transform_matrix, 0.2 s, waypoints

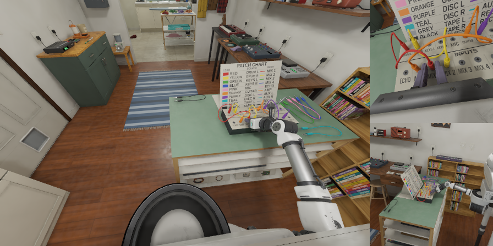R 683 -434 840, 79 2 -61, 2 -100 0, 19. Base. Camera 248 -10 1356, 66 -8 -75, -12 -99 0
matrix: 0.610 0.018 0.792 0.683 0.008 -1.000 0.017 -0.434 0.792 -0.004 -0.610 0.840; gripper: 0.019
base: 0.000 0.000 0.000

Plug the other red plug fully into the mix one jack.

matrix: 0.612 0.017 0.791 0.684 0.007 -1.000 0.016 -0.434 0.791 -0.005 -0.612 0.840; gripper: 0.028
